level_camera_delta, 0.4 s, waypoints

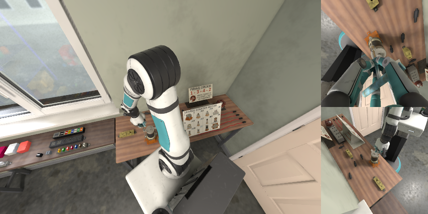R -137 711 422, 17 98 8, 94 -19 29, 3, tips 0 -7 145, 9 -7 147, 9 9 148, 0 9 148, -5 1 147. Base. Camera 1008, 0 76 64, 100 0 0

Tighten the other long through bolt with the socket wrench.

R502502500501486500523t500519486i477519480m476474473r516470473l529504477 B500500500
